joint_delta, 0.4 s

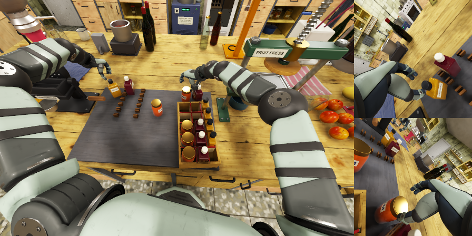R joints 103 -2 54 49 17 -23 -65, 663 86 141, 10 14 -99, 58 80 17, 63, tips 13 1 104, 20 77 105, 5 77 105, -9 33 55. L joints 129 48 20 61 27 -23 -54, 612 514 170, 0 0 -100, -99 -15 0, 35, tips 12 -15 105, 20 -63 106, 6 -63 106, -8 -34 55. Torso joints 720. Base. Head 13 56. Camera 125 18 621, 55 12 -83, 22 -98 0

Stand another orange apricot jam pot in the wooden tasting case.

R502505500508499503500501t500500500i500500500m500500500r500500499 L504500500507503505501501t500500500i500500500m500500500r500500500 B500500500
